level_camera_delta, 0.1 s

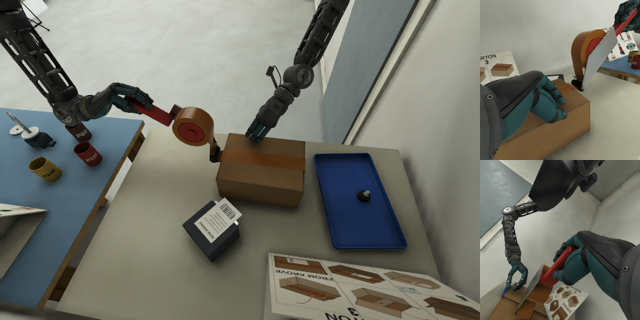R -273 403 477, 91 41 -11, 40 -91 -8, 15, tips 14 32 124, 26 62 125, 7 62 127, -10 43 56. L 15 544 500, -51 86 -7, 33 27 90, 13, tips 15 -33 124, 21 -60 125, 4 -61 125, -12 -61 121. Base. Camera 1482, -3 81 58, 100 4 0

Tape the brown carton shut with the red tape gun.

R506500498500500500485t503535484i494479491m497474484r500499501 L500505500501500500501t500500500i501500500m500500500r499498502 B500500500
